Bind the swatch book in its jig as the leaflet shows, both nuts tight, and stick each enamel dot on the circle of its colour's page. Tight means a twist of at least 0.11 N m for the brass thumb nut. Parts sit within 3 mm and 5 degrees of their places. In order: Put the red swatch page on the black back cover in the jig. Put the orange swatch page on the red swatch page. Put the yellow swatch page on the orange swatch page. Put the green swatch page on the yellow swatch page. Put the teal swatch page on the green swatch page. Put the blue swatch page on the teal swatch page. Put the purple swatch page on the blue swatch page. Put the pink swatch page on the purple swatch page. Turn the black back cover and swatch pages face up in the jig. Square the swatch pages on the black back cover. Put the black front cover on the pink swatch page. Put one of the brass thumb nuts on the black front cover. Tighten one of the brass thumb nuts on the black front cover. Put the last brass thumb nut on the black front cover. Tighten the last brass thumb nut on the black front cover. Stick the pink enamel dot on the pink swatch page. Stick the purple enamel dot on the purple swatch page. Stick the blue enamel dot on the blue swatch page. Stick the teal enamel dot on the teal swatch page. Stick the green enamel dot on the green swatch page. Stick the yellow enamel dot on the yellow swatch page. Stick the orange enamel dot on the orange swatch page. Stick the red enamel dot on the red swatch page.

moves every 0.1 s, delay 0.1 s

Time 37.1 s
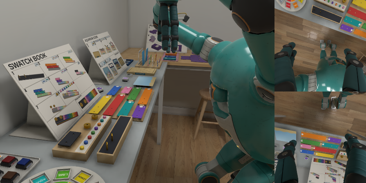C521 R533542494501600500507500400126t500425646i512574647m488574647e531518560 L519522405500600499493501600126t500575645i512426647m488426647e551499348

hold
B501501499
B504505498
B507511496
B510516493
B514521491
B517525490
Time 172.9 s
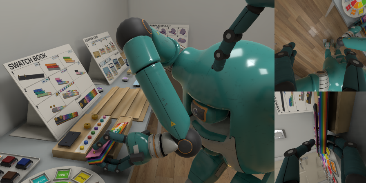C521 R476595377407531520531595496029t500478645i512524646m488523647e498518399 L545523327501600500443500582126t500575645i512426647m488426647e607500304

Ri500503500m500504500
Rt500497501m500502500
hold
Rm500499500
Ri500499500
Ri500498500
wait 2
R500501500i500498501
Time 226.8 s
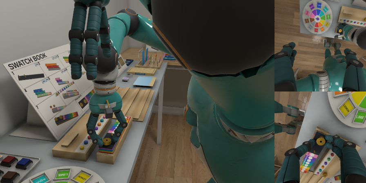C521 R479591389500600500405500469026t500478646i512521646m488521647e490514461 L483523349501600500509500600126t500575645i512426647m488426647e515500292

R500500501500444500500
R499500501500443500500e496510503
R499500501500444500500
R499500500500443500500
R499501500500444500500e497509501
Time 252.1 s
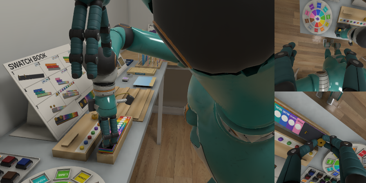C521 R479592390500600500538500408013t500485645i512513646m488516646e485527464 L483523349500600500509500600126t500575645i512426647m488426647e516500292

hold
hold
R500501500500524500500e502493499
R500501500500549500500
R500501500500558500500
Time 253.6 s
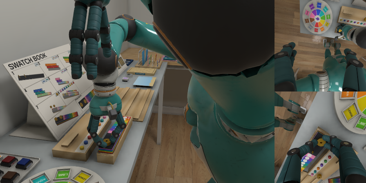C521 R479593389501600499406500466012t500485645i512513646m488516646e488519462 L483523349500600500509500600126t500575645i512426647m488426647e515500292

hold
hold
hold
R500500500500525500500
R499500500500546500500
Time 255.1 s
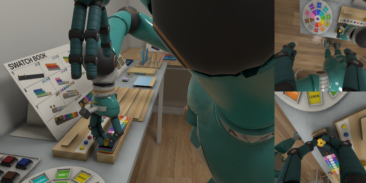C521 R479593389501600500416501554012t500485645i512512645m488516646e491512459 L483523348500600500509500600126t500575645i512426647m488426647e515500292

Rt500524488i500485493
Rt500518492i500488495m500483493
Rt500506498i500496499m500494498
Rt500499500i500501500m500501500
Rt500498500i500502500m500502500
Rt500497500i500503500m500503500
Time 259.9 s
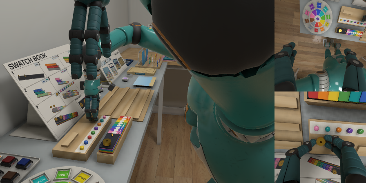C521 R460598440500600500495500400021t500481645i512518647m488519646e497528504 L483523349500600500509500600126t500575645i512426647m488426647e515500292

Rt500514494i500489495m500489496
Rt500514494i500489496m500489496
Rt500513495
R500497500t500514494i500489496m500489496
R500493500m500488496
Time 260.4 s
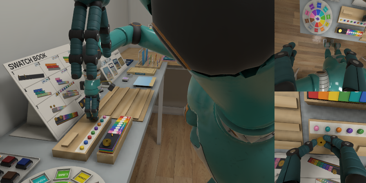C521 R460598440500600500495500400015t500484644i512515646m488517646e497528504 L483523349500600500509500600126t500575645i512426647m488426647e515500292

R500488500t500513495
R500485500
R500489500
hold
Rt500513495i500491497m500490497
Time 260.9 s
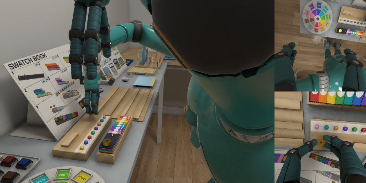C521 R460593440500600499495499400015t500484644i512515646m488516646e497526504 L483523349500600500509500600126t500575645i512426647m488426647e515500292

hold
hold
R501498498t500511495
R503496494t500511496i500491497
R506496488t500510496m500490496
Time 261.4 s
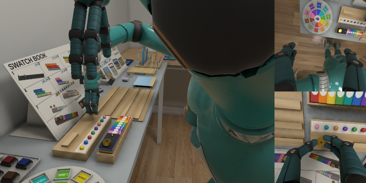C521 R460592440500600500494500400015t500484644i512515646m488517646e497526504 L483523349500600500509500600126t500575645i512426647m488426647e515500292

R508497483500496500500i500492497
R511496479500478501500e494498489
R513495475500458501500m500491497e493498487
R513495473500450501500e492500486
R514495472499448500500e491502484
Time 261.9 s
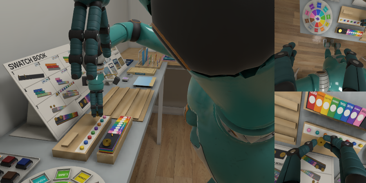C521 R465590430499600499528500404015t500484645i512515646m488517646e495524499 L483523349500600500509500600126t500575645i512426647m488426647e515500292

R514496472499448500500e491503484
R514495472499447500500e491502482
R514495472499448500500
R514495472499448500500
R513495473500448499500
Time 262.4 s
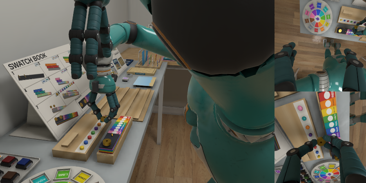C521 R473587415501600497596498471015t500484645i512515646m488517646e490526489 L483523349500600500509500600126t500575645i512426647m488426647e515500292

R512496474500448499500e491505476
R510501479499448499500e493506480
R508505484499448500500e494509484
R505507490500448500500e495509487
R502505494500452500500e496508489
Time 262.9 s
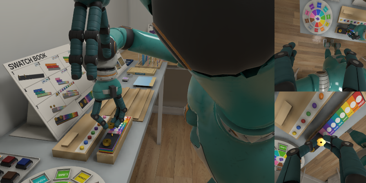C521 R480587402505600498576498565015t500484645i512515646m488517646e486530477 L483523349501600500509500600126t500575645i512426647m488426647e515500292

R501506497500470500500e498506496
R501507500500490500500e499504499
R500505501
R500503500
R500502500
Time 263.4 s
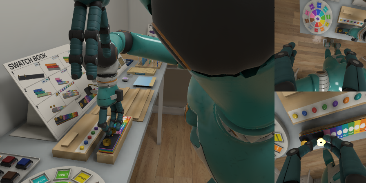C521 R481590401505600501538498592015t500484645i512515646m488517646e485533475 L483523349500600500509500600126t500575645i512426647m488426647e515500292

hold
hold
R500502500501500500500
R500503500
R499503500501500500500
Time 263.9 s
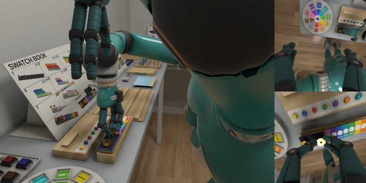C521 R481591401505600501538497592015t500484645i512515646m488517646e484533474 L483523349500600500509500600126t500575645i512426647m488426647e515500292

R500502500
hold
hold
R500500501
hold
hold
Rt500511496i500493498m500490496
R500501501
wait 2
R500500501501524501500
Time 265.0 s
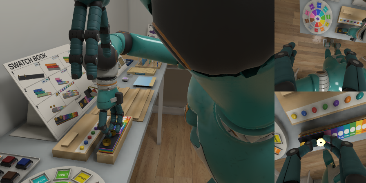C521 R481592401505600502538497592015t500483645i512515646m488516646e484534474 L483523349500600500509500600126t500575645i512426647m488426647e515500292

R499499501501548502500
R499499501501556502500e502491501
R500500501501557502500
R500500501501557502500e503488502
R500499501500557502500
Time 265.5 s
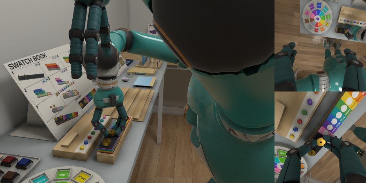C521 R480592401503600501593497538015t500483645i512515646m488516646e485531475 L483523349500600500509500600126t500575645i512426647m488426647e516500292

R500499501500558502500t500510496i500494498m500492497
R501500501500557501500e503490502
R501500501499557501500
R501500501500557501500e504487501
R501500501500557500500
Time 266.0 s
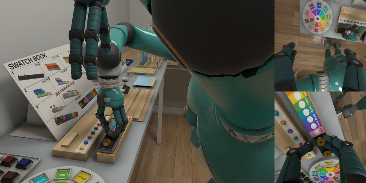C521 R481592401500600500576500435015t500483645i512515646m488516646e487525476 L483523349501600500509500600126t500575645i512426647m488426647e515500292

R501499500500558500500
R501500500499557500500e503490497
R501500500499557500500
R501499500500558500500e504488498
R501499499500557500500
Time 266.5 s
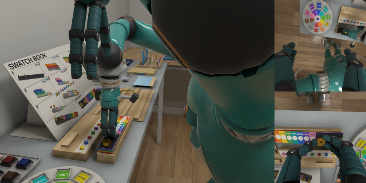C521 R481592401500600500478500403015t500483645i512515646m488516646e488519475 L483523349500600500509500600126t500575645i512426647m488426647e515500292

R500500499500557500500e505486496
R500500499499557500500
R500499499499557500500e505487496
R500499499500557500500
R500500499500556500500e506486493
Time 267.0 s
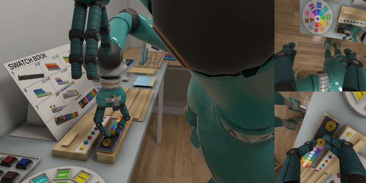C521 R481592401500600500403500475015t500483645i512515646m488516646e491512472 L483523349500600500509500600126t500575645i512426647m488426647e515500292

R500500499500557500500
R500499499500557500500e507486493
R499500499499557500500
R499500499499557500500e509484492
R499499500500553500500
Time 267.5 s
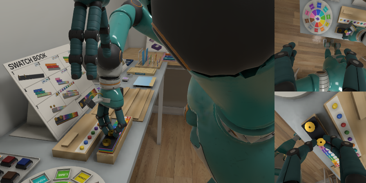C521 R481592401501600500433501574015t500483645i512515646m488516646e494505469 L483523349501600500509500600126t500575645i512426647m488426647e515500292

R500499500500533500500
R500500500500511500500
hold
hold
Rt500508497i500495498m500493498
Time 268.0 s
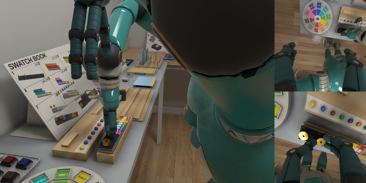C521 R481592401501600500478500597015t500483645i512515646m488516646e497501466 L483523349500600500509500600126t500575645i512426647m488426647e515500292

Rt500503499i500498499m500498499
Rt500499500i500501500m500501500
Rt500498500i500502500m500502500
Rt500497500i500503500m500503500
hold
Ri500502500
Rt500499500i500503500
R500500500500496500500t500498500
R500499500500476500500m500501500
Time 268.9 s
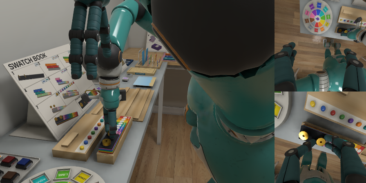C521 R481592401501600500477500597023t500479645i512519646m488520646e497501466 L483523349500600500509500600126t500575645i512426647m488426647e515500292

R501498500500455500500e494510507
R501499501500445500500
R501500501500443500500
R500500501500443500500e493514507
R500500501500443500500
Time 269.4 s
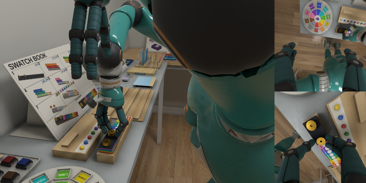C521 R481591401501600500414501552026t500478645i512521646m488521646e493507470 L483523349500600500509500600126t500575645i512426647m488426647e515500292

R500500501500443500500
R500500501500442500500e495512505
R500500501500443500500
R500500501501443501500
R499501501500442500500e496512503
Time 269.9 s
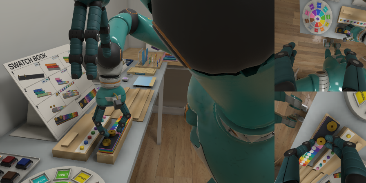C521 R481591401501600500415500448026t500478645i512521646m488521646e490514473 L483523349500600500509500600126t500575645i512426647m488426647e516500292

R499500500500442500500
R499500500500443500500
R499500500501443500500e496511502
R499500500501442500500
R499500500500443500500e498507502
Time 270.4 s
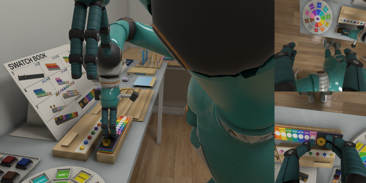C521 R481591401501600500497500400026t500478645i512521646m488521646e488521475 L483523349500600500509500600126t500575645i512426647m488426647e515500292

R500501500500443500500
R500500500500443500500
R499500499501443500500e497510500
R499500499501443500500
R500500499500443500500e498508500
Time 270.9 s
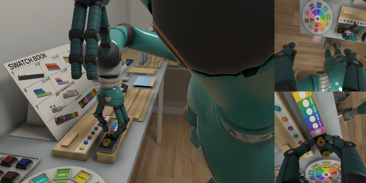C521 R480591401500600500592500462026t500478645i512521646m488521646e486527476 L483523349500600500509500600126t500575645i512426647m488426647e515500292

R500501500500443500500
R500500499500443500500e498507498
R500500499500442500500
R500500499500442500500e499506500
R501502500501447500500t500503500i500496500m500497500
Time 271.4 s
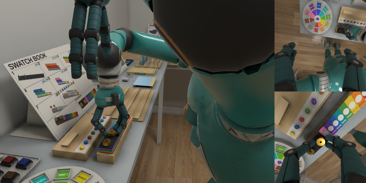C521 R480591401500600500576500565026t500478645i512521646m488521646e485531475 L483523349500600500509500600126t500575645i512426647m488426647e516499292

R501501500500467500500t500504500
Ri500496500m500496500
R500500500t500499500i500497500m500496500
Rt500502499m500499500
Rt500510496i500493497m500495498
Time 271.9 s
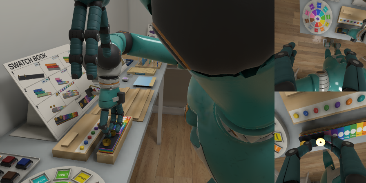C521 R481592401501600500535500594020t500480645i512517646m488517646e485534475 L483523349500600500509500600126t500575645i512426647m488426647e515500292

Rt500519493i500487495m500489496
Rt500520491i500485494m500486494
R500500500500504500500t500520491i500485494m500485494
R500500501500524500500t500518492
R500500501500546500500i500487495m500486495e502491500
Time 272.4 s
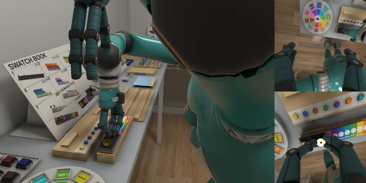C521 R481592401501600500537500593014t500484644i512514645m488516645e484534475 L483523349500600500509500600126t500575645i512426647m488426647e515500292

R500500500500557500500t500515494i500490496m500488496
R500500500500559500500i500489496m500487496
R500500500500558500500t500516494e502491500
R500500501500558500500
R500500501500558500500t500515494i500489496m500487495
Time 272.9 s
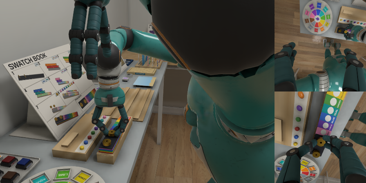C521 R480592401501600500600499507014t500484644i512514646m488516646e485529475 L483523349500600500509500600126t500575645i512426647m488426647e515500292

R500500501500558500500t500513494i500490496m500488495e502492499
R500500501500558500500t500512495i500491497m500489496
R500500500500558500500e503489499
R500500500500558500500t500512495i500492497m500490496
R500500500500558500500t500511496e503490500
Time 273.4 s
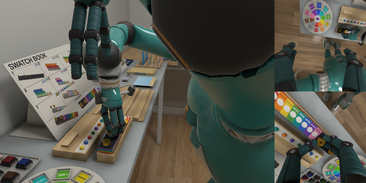C521 R481592401501600500551500414015t500483645i512515646m488516646e487525475 L483523349501600500509500600126t500575645i512426647m488426647e515500292

R501500500500559500500
R501501500500559500500e504487497
R500501500500559500500
R500500500500558500500
R500500500500558500500e504489498
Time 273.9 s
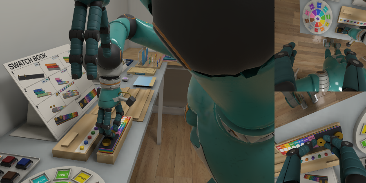C521 R481592401501600500445500417015t500483645i512515646m488517646e489518474 L483523348500600500509500600126t500575645i512426647m488426647e515500292

R500500500500559500500
R500501500500558500500e505487496
R500501500500558500500
R500500500500558500500e506485494
R500500500500558500500
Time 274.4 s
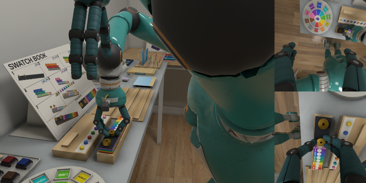C521 R481592401501600500401501513015t500483645i512515646m488516646e491512472 L483523348500600500509500600126t500575645i512426647m488426647e515500292

R500500500500558500500e507485493
R500500500500559500500
R500500500500558500500e508485491
R500500500500553500500
R500500500500533500500
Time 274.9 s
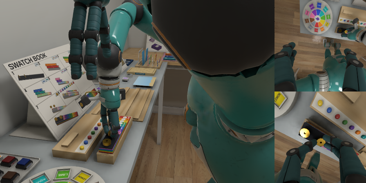C521 R481592401501600500467500594015t500483645i512515646m488516646e495504468 L483523349501600500509500600126t500575645i512426647m488426647e515500292

R501500500500512500500
Rt500509497i500494498m500492498
Rt500507497i500495498m500494498
R500500500500500500500t500506498i500496499m500495499
Rt500502499i500498499m500498499
Rt500499500i500501500m500501500
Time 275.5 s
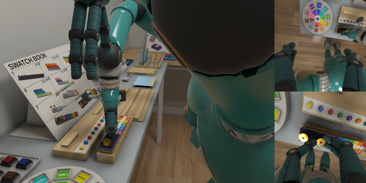C521 R481592401501600500486500599016t500483645i512515646m488517646e496502467 L483523349500600500509500600126t500575645i512426647m488426647e515500292

Rt500498500i500502500m500502500
Rt500497500i500503500m500503500
hold
Rm500501500
Rt500499500i500502500
R500500500500496500500t500499500i500502500m500501500
R501499500500475500500i500502500e498504503
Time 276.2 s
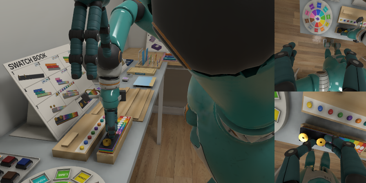C521 R481592401501600500486500599023t500479645i512519646m488520646e496502467 L483523349500600500509500600126t500575645i512426647m488426647e515500292

R501498500500453500500t500499500
R501499500500444500500
R500500501500443500500i500501500e493514507
R500500501500441500500
R501500501500442500500
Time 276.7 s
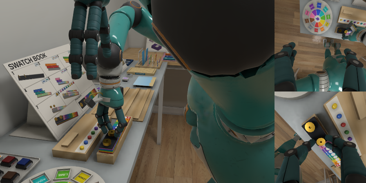C521 R481591401501600500419501558026t500478645i512521646m488521646e493508470 L483523349500600500509500600126t500575645i512426647m488426647e515500292

R501501501500443500500e495511505
R500500501500441500500
R499499501500442500500
R499501501501442500500e495513504
R499501501501442500500
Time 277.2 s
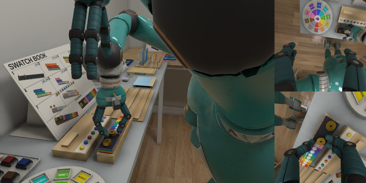C521 R481591401501600499412500452026t500478645i512521646m488521646e490515474 L483523349500600500509500600126t500575645i512426647m488426647e515500292

R500500500500442500500e496512503
R499500500500442500500
R499500501500441500500e497510502
R499500500500442500500
R499500500500442500500
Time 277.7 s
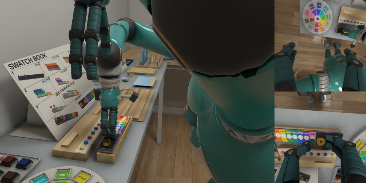C521 R481591401501600500504500400026t500478645i512521646m488521646e488522475 L483523349500600500509500600126t500575645i512426647m488426647e515500292

R500500500500442500500e497510500
R499500500500442500500
R499500499501442500500e498506499
R500501499501442500500
R500500499500442500500
